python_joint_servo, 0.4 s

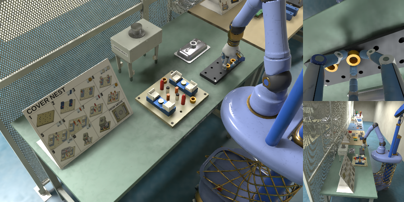R joints 23 25 -7 129 6 27 -74, 364 -169 39, -1 0 -100, 77 64 0, 31, tips 0 -23 146, 21 12 146, -21 12 146. Torso joints 573. Base. Camera -167 977 1146, 45 -47 -76, -72 -70 0
arm.servo_j([0.399, 0.432, -0.118, 2.253, 0.104, 0.467, -1.291])
arm.gripper.move(0.031)
arm.move_thumb(0.000, -0.023, 0.146)
arm.move_index(0.021, 0.012, 0.146)
arm.move_middle(-0.021, 0.012, 0.146)
torso.move(0.573)
base.move(0.000, 0.000, 0.000)

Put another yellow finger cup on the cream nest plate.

arm.gripper.move(0.011)
arm.move_thumb(0.000, -0.018, 0.145)
arm.move_index(0.014, 0.008, 0.145)
arm.move_middle(-0.012, 0.007, 0.144)
